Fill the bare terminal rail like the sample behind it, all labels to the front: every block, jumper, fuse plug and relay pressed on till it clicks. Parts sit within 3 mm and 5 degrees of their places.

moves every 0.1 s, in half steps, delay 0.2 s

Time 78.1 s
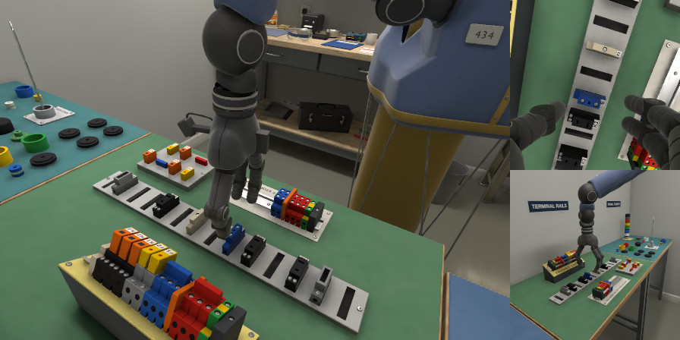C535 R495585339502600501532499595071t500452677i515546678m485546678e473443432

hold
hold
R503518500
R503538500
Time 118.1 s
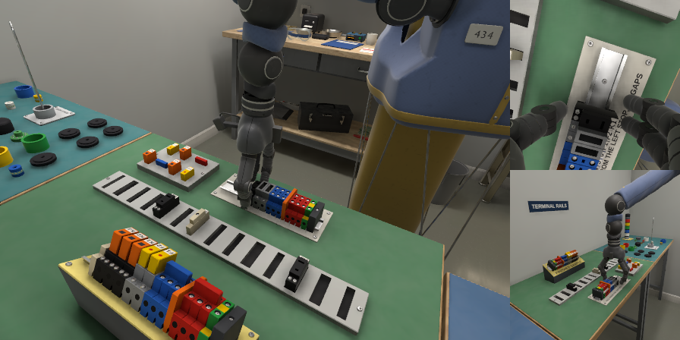C535 R504597373500600501531499595069t500454676i515545678m485545678e465456457

hold
R501482502500502500500m500499500
R501466502
R500456497499502498500
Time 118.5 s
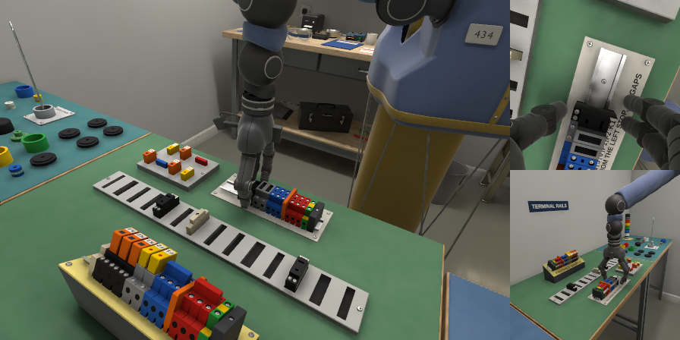C535 R504597373500600501531499595069t500454676i515545678m485545678e465456458

R496456488
R486470473
R477486459500500500500e501494476
R479504461
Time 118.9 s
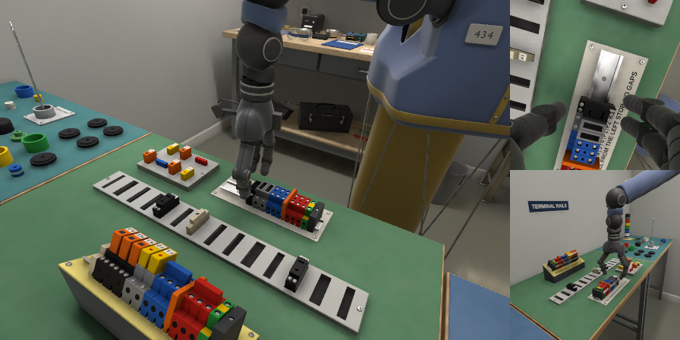C535 R503589372501600500532500595068t500454676i515545678m485545678e466454461

R482514471
R493516485
R500514497
R504516502
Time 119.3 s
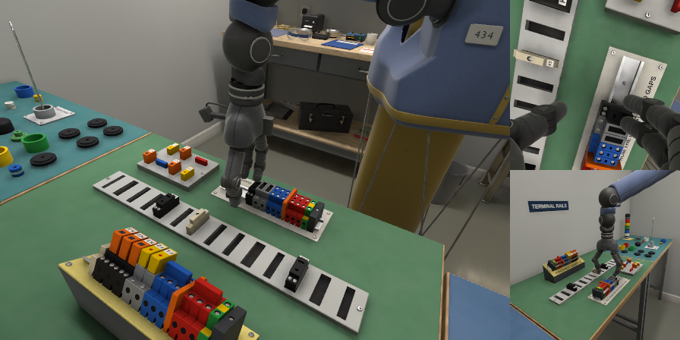C535 R499589364501600501532499595068t500454676i515545678m485545678e467452454

R504522502
R503524500
R503526500
Rm500499504
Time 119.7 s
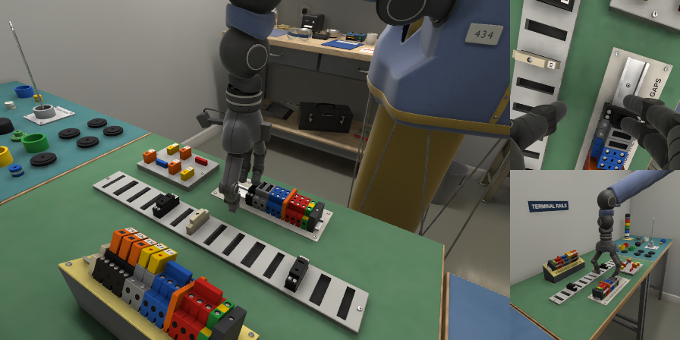C535 R498591364502600502532498595068t500454676i515545678m485545676e467452452

hold
Rm500499505
Rm500499505
R503516503t500499501i500502500m500501506
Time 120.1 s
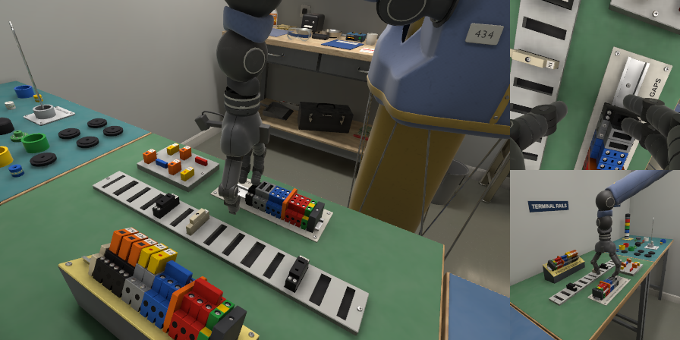C535 R498592364503600504531495595069t500454676i515545678m485545675e467451450

R500486503
R490456503t500499500
R464444503m500501501
R439448500m500500498
